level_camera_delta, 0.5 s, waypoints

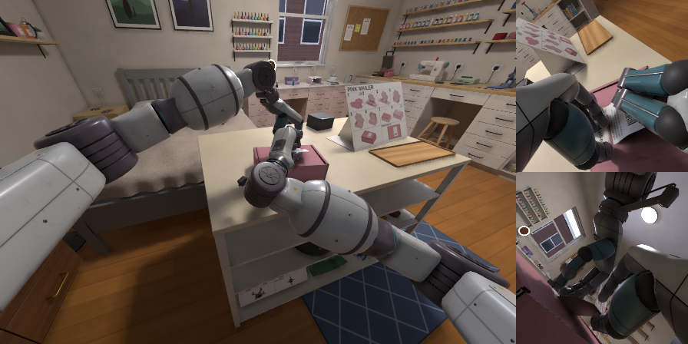R 133 259 529, 59 47 66, 4 -83 55, 10, tips 21 36 154, 24 78 155, 9 54 92. L 106 282 601, -5 100 -1, -95 -5 -32, 26, tips 21 -35 153, 30 -81 155, 6 -81 154. Base. Head 4 34. Camera 1180, 0 56 83, 100 0 0

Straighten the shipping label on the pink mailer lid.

R500500500500500500501t500500500i500499500m500500500 L499511500500500500499t500500500i500501500m500499500 B500500500 E499500
